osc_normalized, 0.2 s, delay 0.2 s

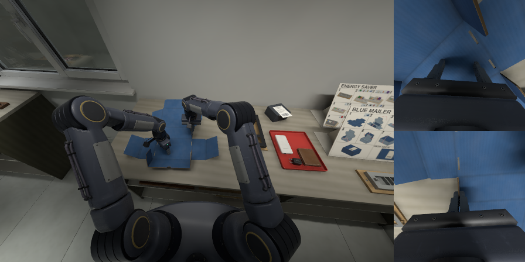R 596 31 876, 8 0 -100, 0 100 0, 3. L 486 198 815, 0 0 -100, 73 68 0, 70. Base. Head 0 50. Camera 50 0 1513, 64 0 -77, 0 -100 0

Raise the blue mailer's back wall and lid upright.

[-0.116, 0.001, -0.031, -0.003, -0.059, -0.007, 1.00, 0.000, 0.000, 0.000, 0.000, 0.000, 0.000, -0.27, 0.000, 0.000, 0.000, 0.000, 0.000]
